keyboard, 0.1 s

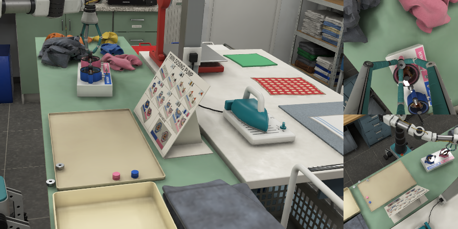R -379 623 2161, 0 100 0, 78 0 -63, 20, tips 0 -15 198, 15 8 200, -15 9 199. Base. Camera 752, 3 40 92, 100 -7 0

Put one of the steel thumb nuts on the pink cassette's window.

> e12 x15
